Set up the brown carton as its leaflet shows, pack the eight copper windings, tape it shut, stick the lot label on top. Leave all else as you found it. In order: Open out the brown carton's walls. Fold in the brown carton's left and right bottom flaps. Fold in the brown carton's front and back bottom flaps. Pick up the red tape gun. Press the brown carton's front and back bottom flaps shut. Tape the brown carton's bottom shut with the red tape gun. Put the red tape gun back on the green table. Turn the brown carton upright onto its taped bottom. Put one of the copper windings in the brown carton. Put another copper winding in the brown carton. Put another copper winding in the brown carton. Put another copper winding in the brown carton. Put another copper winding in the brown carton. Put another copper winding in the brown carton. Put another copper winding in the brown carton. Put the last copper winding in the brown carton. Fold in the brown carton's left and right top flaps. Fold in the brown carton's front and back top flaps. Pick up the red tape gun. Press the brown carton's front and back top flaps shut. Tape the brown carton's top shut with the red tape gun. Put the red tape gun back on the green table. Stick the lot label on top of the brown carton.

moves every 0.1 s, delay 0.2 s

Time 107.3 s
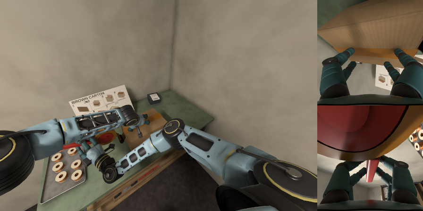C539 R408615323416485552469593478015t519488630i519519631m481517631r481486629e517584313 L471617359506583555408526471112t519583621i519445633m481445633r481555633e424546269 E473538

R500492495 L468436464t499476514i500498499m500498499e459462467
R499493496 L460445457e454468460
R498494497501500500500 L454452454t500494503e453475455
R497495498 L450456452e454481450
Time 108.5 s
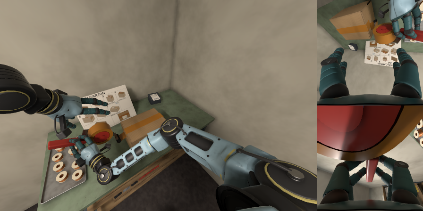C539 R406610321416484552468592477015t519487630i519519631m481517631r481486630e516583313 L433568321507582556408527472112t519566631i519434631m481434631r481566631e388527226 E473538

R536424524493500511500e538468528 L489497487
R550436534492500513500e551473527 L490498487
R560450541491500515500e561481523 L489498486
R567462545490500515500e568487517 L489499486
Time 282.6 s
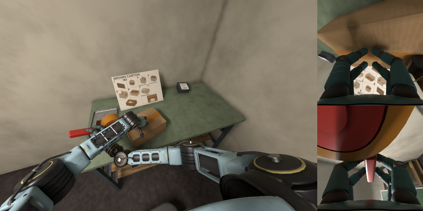C543 R414618329417482553464590474015t519485630i519516631m481516631r481485630e534609295 L471645362506583556408526472008t518511631i519487631m481487631r481513631e427588267 E477543

R500499499i499461473m499461474r499540471
R496501495501500499500i499461473m499461474r499540471
R490504491502500497500i499461473m499461474r499540471 Lt502508502
R485506488503500496500i499461473m499461474r499540471 Lt502508502
R485507488503500496500
R492512493503500496500 Lt502509503
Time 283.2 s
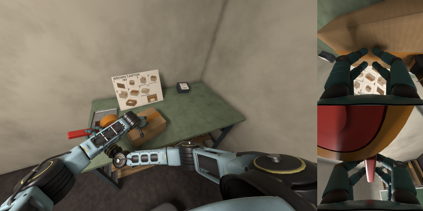C543 R412619327417483552466591475015t519485630i519516631m481516631r481485630e533609295 L471645362506583556408526472009t519512631i519487631m481487631r481513631e427588267 E477543

R500516499503500496500t500523489i499459472m499460474r499540471
R504514502504500494500i499459471m499460473r499539471 Lt501509503
R505509503506500491500i499458471m499460473r499539471 Lt501509503
R504504502508500489500 Lt501509503
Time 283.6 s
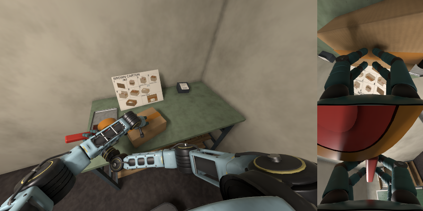C543 R410625325416485552470593478015t520487629i519518631m481517631r481486630e529609292 L472645362507583556408526472009t519512631i519487631m481487631r481513631e427588267 E477543

R503503502508500489500t499520490i499456470m499459472r499539472
R503506502506500491500t499518491i499455469m499459472r499538473 Lt502510503
R503511502
R504515502503501496500t499516492i499453468m499458472r499537474 Lt502511503
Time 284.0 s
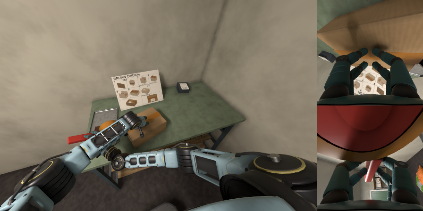C543 R411626326415489551478596483015t520490628i519521632m481518632r481487629e531609293 L472645362507583556408526472008t518512631i519487631m481487631r481513631e427588267 E477543

R504516503
R503516503
R503516503t500515493i499453467m499458471r499537475
Lt502512503
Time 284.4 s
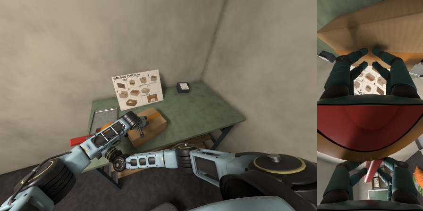C543 R411630326414490550479596484015t519491628i519522632m481518632r481487629e530609293 L472645362507583556408527472008t519512631i519487631m481487631r481513631e427588267 E477543

hold
Ri499453467m499457470r499537476
R503501502
hold
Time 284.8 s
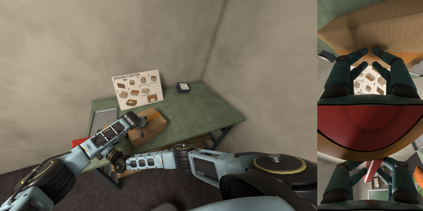C543 R411634326414490550479596484015t520491628i519522632m481518632r481487629e528609292 L472644362507583556408527472009t519512631i519487631m481487631r481513631e427588267 E477543

Lt501512503
R498501499500501500500t499514494i499453466m499458470r499536476 Lt501525501i500488500m500488500r500512500
R489502492496501506500 Lt501540498i500476500m500477500r500524500
R484500489494501508500 L496492496t502555494i500466500m500466500r500534500
R485497489496501506500t499516493m499457470r499536478 L491469493t502563489i500461499m500461499r500539499
R490496494 L484448488t502561483i500466500m500467500r500533500
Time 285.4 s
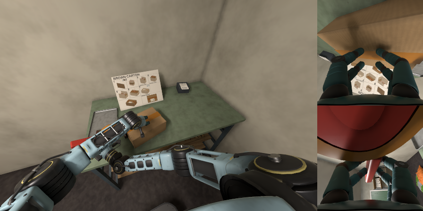C543 R407634324415486551472594480015t519489629i519520631m481518632r481487629e522608289 L472643361507583556408526472048t519533630i519469632m481469632r481531632e426588267 E477543

R494495496500500500500t499518492m499457469r499536477 L482431484t500523494i500476499m500476499r500524499
R498493496 L477429475t499493507e459477492
R500492496 L471434467t498479513e455478486
R500493497 L462443460t499483509e451480478
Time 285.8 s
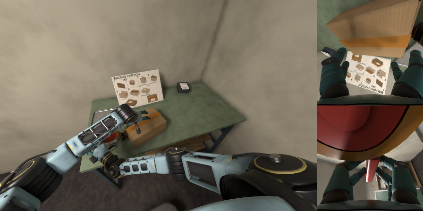C543 R406633322416485552470593478015t519488630i519519631m481517631r481486630e521607287 L468627357507583556408527472112t520587619i519437632m481437632r481563632e420584266 E477543

R499494498 L455450456t499491504
R498494498 L451455453
R498494498500500500500 L450458452
R499493497 L450458451
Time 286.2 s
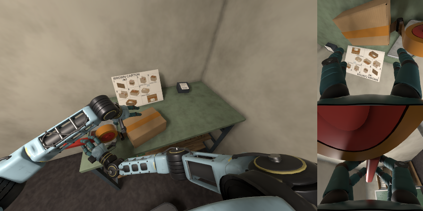C543 R405631321416485552470593478015t519488630i519519631m481517631r481486630e521607287 L453606343507582556408527472112t519567631i519434631m481434631r481566631e400576256 E477543

R500493497 L450459451
R500493497 L451459451
R500494498501500500500 L451459451
R501479500499500502500 L458465457
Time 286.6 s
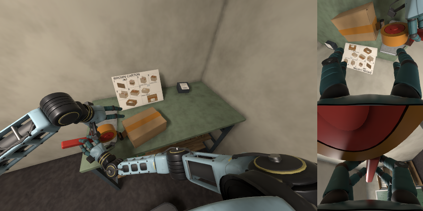C543 R404629321416485552469592477015t519488630i519519631m481517631r481486630e521607288 L437592327507582556408527472112t519566631i519434631m481434631r481566631e386571241 E477543

R506453503497500505500 L469476468
R516431510495500507500 L480487478
R530422519494500510500 L487493485
R544428529493500513500i500455467 L489495487
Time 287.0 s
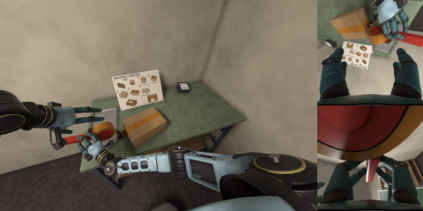C543 R406618322417483553465590473015t519488630i519519631m481517631r481486630e527609290 L425583316507583556408527472112t519566631i519434631m481434631r481566631e381566228 E477543

R556442537492500515500e549500523 L489496487
R565456544491501516500e554497522 L488496487
R569465547491500516500e557494520 L488495486
R572470549491500516500e557492515 L488495487
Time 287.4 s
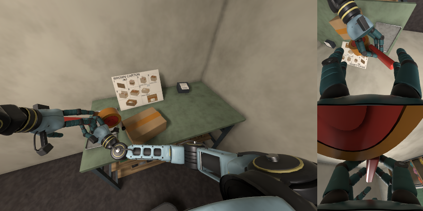C543 R421597334420477555452580464015t519487630i519519631m481517631r481486630e542610297 L420582311507583556408527471112t519566631i519434631m481434631r481566631e378565221 E477543

R573472550490500516500e555490511 L489495487
R573475550489501517500e553488508 L489495487
R573478550488501518500e549486505 L489495487
R574481551487501520500e546485503 L489495487
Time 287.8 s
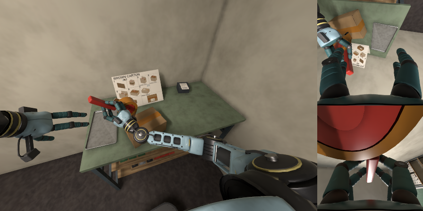C543 R445588350425470558439565455015t519487630i519518631m481517631r481486630e561607301 L416580307507583556408527471112t519566631i519434631m481434631r481566631e377563215 E477543

R574484552486501521500e543483501 L488495487
R575486552486500523500i500456466r500537477e539482500 L488496487
R575488552485501523500e536480500 L488495487
R576488552485501523500e533479500 L488495486
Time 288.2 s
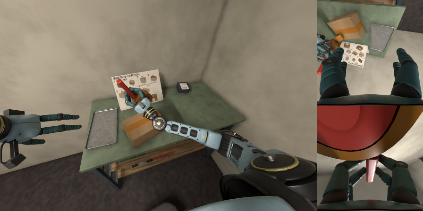C543 R469582368433464564426541446015t519486630i519517631m481516631r481485630e577601302 L412579303507583556408527471112t519566631i519434631m481434631r481566631e377561208 E477543

R575488551484501523500t500522489r500538475e529478500 L488495486
R575488551484501523500i500458468m500461471e526478500 L488495486
R575488551484501524500e523478500 L488495487
R575488552484501523500 L488496487
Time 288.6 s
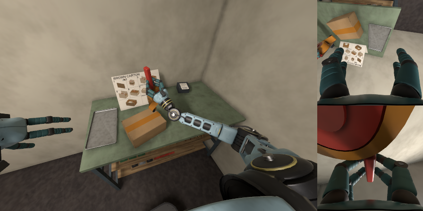C543 R494578386443460572420509441015t519485631i519516630m481515630r481484631e588594302 L407577299507583555408527471112t519566631i519434631m481434631r481566631e377558201 E477543

R575487552484501523500 L487496487
R575488552484501523500i500460470m500462473 L487496486
R576487551484501524500 L487495486
R563489542487501520500 L490496488
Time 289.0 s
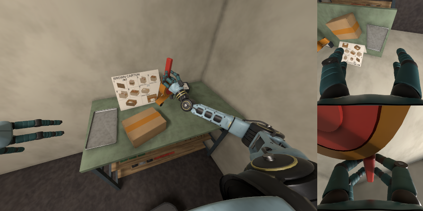C543 R518575404453461579421477443015t519484631i519515629m481515630r481483631e594587302 L403576295507583555408526471112t519566631i519434631m481434631r481566631e378555195 E477543

R540492525 L494497492
R518496511t499525488r500540474
R505499502
hold
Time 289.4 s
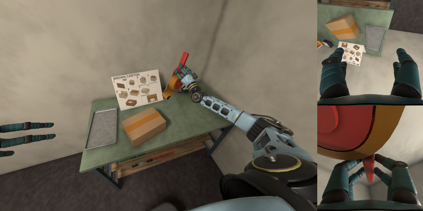C543 R534572415460463584427458446015t519483631i519514629m481514630r481483631e595583303 L400575292507583555408526471112t519566631i519434631m481434631r481566631e378553191 E477543

R500499498499501501500
hold
hold
R500498498500500501500
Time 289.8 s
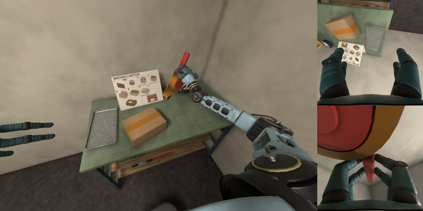C543 R535572415461463584427457447015t519483631i519514629m481514630r481483631e596583303 L400575292507583555408526471112t519566631i519434631m481434631r481566631e379553191 E477543

Ri500461472m500463474r500541473
R500498499
hold
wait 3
R499497497 L500500497
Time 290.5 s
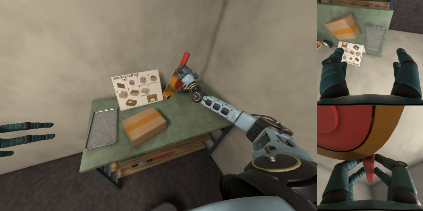C543 R535572415461463585427456448015t519483631i519514629m481515630r481483631e596583303 L400575292507583555408526471112t519566631i519434631m481434631r481566631e379553191 E477543

hold
hold
R499498497 L501500497
hold
R500498498
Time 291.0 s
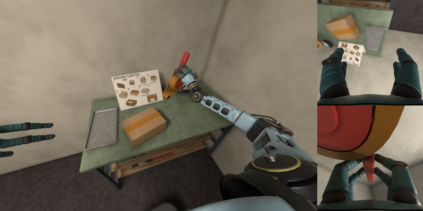C543 R534572415461463585427456448015t519483631i519514629m481515630r481483631e596583303 L400575292507583555408526471112t519566631i519434631m481434631r481566631e379553191 E477543

Rt500526487i500462473m500463475
hold
R500498498 B502496502
B505488505
B508478509
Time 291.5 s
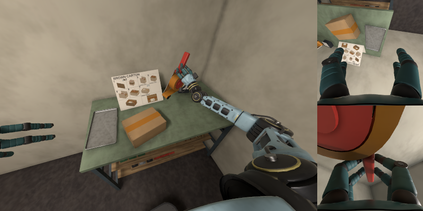C543 R534572415461463585427456448015t519483631i519514629m481515630r481483631e596583303 L401575292507583555408526471112t519566631i519434631m481434631r481566631e379553191 E477543

B512469512
B516461515
B519454518
B521448521
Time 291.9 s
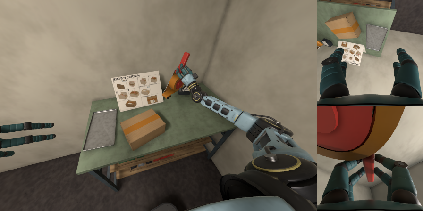C543 R535572415461463585427456448015t519483631i519514629m481515630r481483631e596583304 L401575293507583555408527471112t519566631i519434631m481434631r481566631e379553192 E477543

Rr499541472 B523443523
L500499498 B525439524
B527435525
B528433526
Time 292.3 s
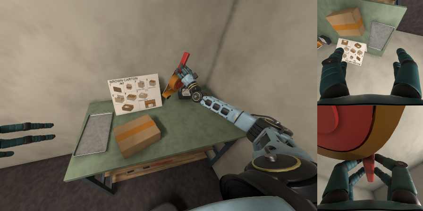C543 R534572415461463585427456448015t519483631i519514629m481515630r481483631e596583304 L401575292507583555408527471112t519566631i519434631m481434631r481566631e379553191 E477543

B528433527
B527435527
B526437526
B524440524
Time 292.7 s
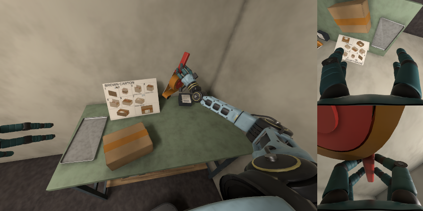C543 R534573415461463585427456448015t519483631i519514629m481515630r481483631e595583303 L400575292506583555408526471112t519566631i519434631m481434631r481566631e378553190 E477543

B523444522
Rt500526486i499462474m499463476 B520450519
B517457517
B514465514
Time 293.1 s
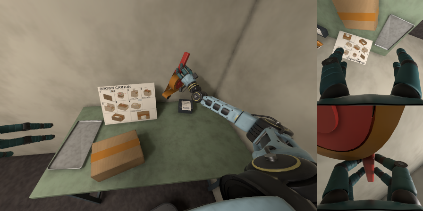C543 R534572415461463585427456448015t519483631i519514629m481515630r481483631e594583300 L400575292506583555408526471112t519566631i519434631m481434631r481566631e376553189 E477543

B511473511
B507482507
B504491504
hold
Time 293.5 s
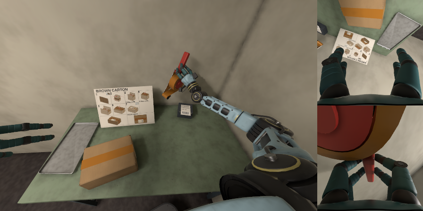C543 R534573414461463585427456448015t519483631i519514629m481515630r481483631e595583302 L400575291506583555408526471112t519566631i519434631m481434631r481566631e378553189 E477543

hold
hold
hold
hold
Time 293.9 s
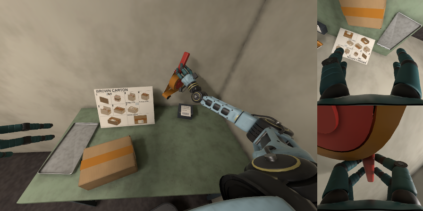C543 R534572415461463585427456447015t519483631i519514629m481515630r481483631e596583303 L400575292507583555408526471112t519566631i519434631m481434631r481566631e379553190 E477543

Ri499463475r499541471
Re501491504
Re503483507
Re504477509
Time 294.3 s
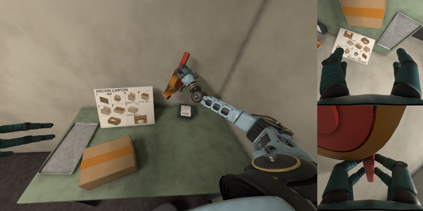C543 R534572415461463585427456448015t519483631i519514629m481515630r481483631e595583303 L400575292507583555408526471112t519566631i519434631m481434631r481566631e379553190 E477543

Re503479508
Re502480508
Re501481507
Rt500527486i499463475
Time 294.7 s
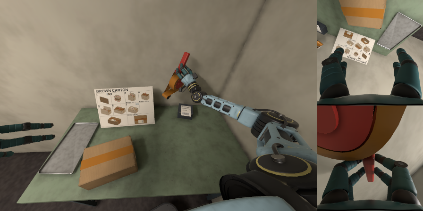C543 R534572415461463585427456448015t519483631i519514629m481515630r481483631e597575306 L400575292507583555408526471112t519566631i519434631m481434631r481566631e379553191 E477543

Rm499464477r499542470
hold
hold
R503498496499501501500
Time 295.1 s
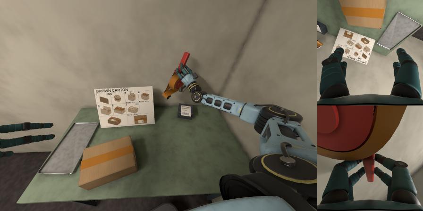C543 R534572415461463585427456448015t519483631i519514629m481515630r481484631e598572307 L400575292507583555408526471112t519566631i519434631m481434631r481566631e379553191 E477543

R519496483492507507500
R538495468484514513500
R551494455478520518500
R557494450475522519500
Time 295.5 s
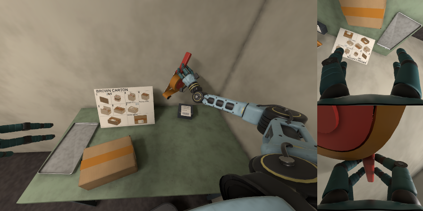C543 R538572412466466588427451453015t519483631i519514629m481515630r481484631e599571305 L401575292507583555408526471112t519566631i519434631m481434631r481566631e379553190 E477543

R557495450474523519500
R557496452474523519500
R556497453474523520500i499463476
R557496453475523520500e515460454
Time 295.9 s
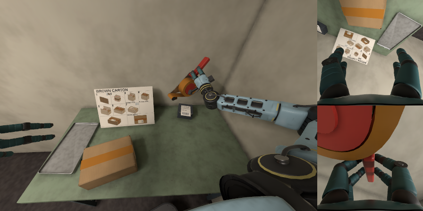C543 R560571396498492600434425493015t519483631i519514629m481515630r481484631e613554290 L400575292507583555408526471112t519566631i519434631m481434631r481566631e378553191 E477543

R558495452475523521500
R559495452474523521500
R560494452474524521500
R559495453474524521500
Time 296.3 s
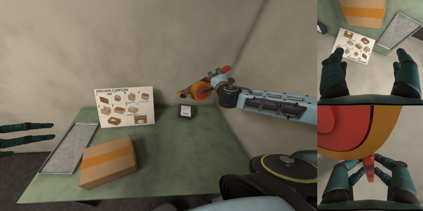C543 R577571382520519596452416526015t519483631i519514629m481515630r481484631e618543277 L400575292507583555408526471112t519566631i519434631m481434631r481566631e379553191 E477543

R555498455475525521500
R549504459475526522500
R538513464476528522500
R529521470477530521500i499464477m499464478
